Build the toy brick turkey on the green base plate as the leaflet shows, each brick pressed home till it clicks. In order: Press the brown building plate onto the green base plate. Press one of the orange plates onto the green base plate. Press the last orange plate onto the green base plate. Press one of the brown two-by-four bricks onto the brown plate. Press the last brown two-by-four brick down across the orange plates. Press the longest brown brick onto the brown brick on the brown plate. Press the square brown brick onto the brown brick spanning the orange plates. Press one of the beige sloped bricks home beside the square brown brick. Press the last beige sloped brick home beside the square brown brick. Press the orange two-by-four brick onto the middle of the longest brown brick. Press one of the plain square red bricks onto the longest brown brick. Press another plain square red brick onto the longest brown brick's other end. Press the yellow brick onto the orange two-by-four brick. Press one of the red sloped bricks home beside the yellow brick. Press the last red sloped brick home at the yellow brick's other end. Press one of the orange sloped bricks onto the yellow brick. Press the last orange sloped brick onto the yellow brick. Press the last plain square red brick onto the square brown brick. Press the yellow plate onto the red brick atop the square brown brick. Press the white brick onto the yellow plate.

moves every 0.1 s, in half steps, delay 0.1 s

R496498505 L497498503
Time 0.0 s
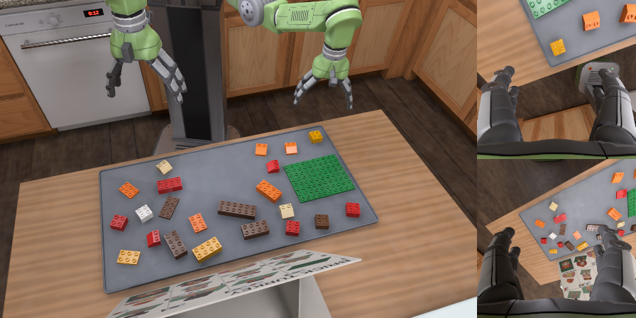C550 R453626404500600500599500486126t518426647i518574647m482574647r482426647e427582475 L563671449500600500401500514126t518574647i518426647m482426647r482574647e518632508

hold
hold
L499498502
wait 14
R492500504 L497498503500504500500t500499500i500501500m500501500r500499500
R468510506t500506500i500494500m500494500r500506500 L489498501500520500500t500494500i500506500m500506500r500494500
R434522510t500512500i500489500m500489500r500511500 L478500497500540500500t500488500i500512500m500512500r500488500
R392536515t500511500i500489500m500489500r500511500 L466504493498568499500t500489500i500512500m500512500r500488500
R362544522t500509499i500489499m500489499r500510499 L457506490498588499500t500491500i500511500m500511500r500489500
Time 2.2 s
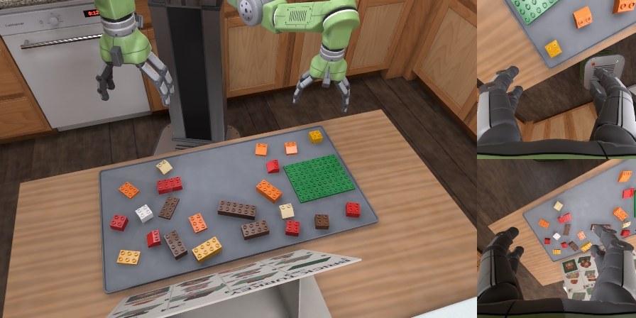C550 R445629405500600500599500486114t518435647i518565647m482565647r482435647e423585476 L561672448500600500406500533114t518565647i518435647m482435647r482565647e517631508

R351552531t500506500i500489500m500489500r500511500 L453506491500598500500t500494500i500511500m500511500r500489500
R355552538t500505500i500489500m500489500r500511500 L452504493500600500500t500495500i500511500m500511500r500489500
R361552545t500505500i500488500m500488500r500512500 L456506494500600500500t500495500i500511500m500511500r500489500
R365552550t500507500i500489498m500489498r500511498e436544548 L456508494500600500500t500493499i500511497m500511497r500489497e482502504
R372552557t500508500i500489493m500489493r500511493e441540552 L456508494500600500500t500492500i500511493m500511493r500489493e482506504
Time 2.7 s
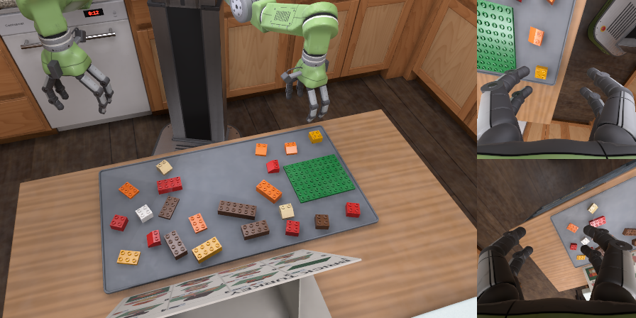C550 R409642413501600499599499486087t518445647i518548647m482548647r482451647e405601486 L549674445500600500464500593087t518555647i518451647m482451647r482549647e512630510

R377552561t500508500i500488487m500488487r500512487e446538554 L455506496500600500500t500491500i500512487m500512487r500488487e484510505
R381552566t500509498i500488486m500488486r500512486e471520530 L454506498500600500500t500491498i500512487m500512487r500488487e484512505
R386554572t500509494i500489490m500489490r500511490e473508531 L454506498500600500500t500491494i500511491m500511491r500489491e484512505
R394554579t500509491i500491496m500491496r500509496e476504534 L454506498500600500500t500492491i500509496m500509496r500491496e485510506
R400554585t500510488i500497499m500497499r500503499 L456508500500600500500t500490487i500503498m500503498r500497498e485510506
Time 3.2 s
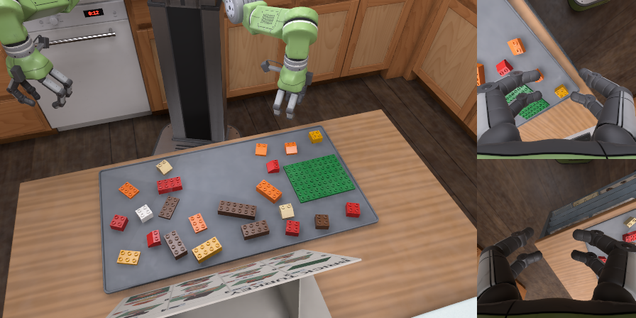C550 R379655429500600501599500486054t518459643i518530631m482530631r482470631e392609502 L538676444501600500550500586054t518540643i518470632m482470632r482529632e507632512

R408552588t500511490i500497500m500497500r500504500 L457508503500600500500t500489489i500503499m500503499r500497499e485506508
R414552590t500509493i500498500m500498500r500502500 L459506503500600500500t500491494e487508506
R422552590t500506498i500499500m500499500r500501500 L459506503500596500500t500493498
R430556593t500499501i500492497m500492497r500508497 L461510502502590501500t500502504i500507498m500507498r500493498e489510507
R438552591t500502500i500499500m500499500r500501500 L470504503502570501500t500507502i500501500m500501500r500499500
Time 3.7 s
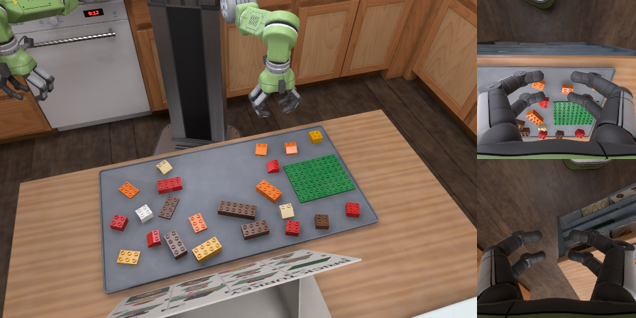C550 R357669451500600499599499486036t518473631i518525631m482525631r482475631e386621520 L527678444501600500599499517036t518526631i518474630m482474630r482526630e503634515

R448548586t500502499 L480502502500550500500t500500499
R462536570i500503501m500503501r500497501 L491500503499526502500t500492495i500503499m500503499r500497499
R477524549 Lt500484493i500513494m500513494r500487494
R489512526 Lt500501500i500498501m500498501r500502501
R497504509 Lt500501501i500497501m500497501r500503501
